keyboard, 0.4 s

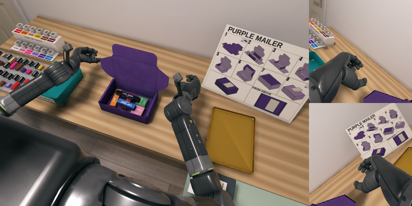R 128 612 539, -28 47 84, 95 0 31, 36, tips 15 21 124, 21 73 125, 4 72 125, -13 73 122, -28 75 109. L -253 612 674, 74 48 48, 54 0 -84, 36, tips 15 -21 124, 21 -72 125, 4 -72 125, -13 -73 122, -27 -75 109. Base. Camera 754, 1 83 56, 100 -2 0

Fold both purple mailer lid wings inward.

R> a39 s8 q1 l1 L> d22 s32 e1 l1
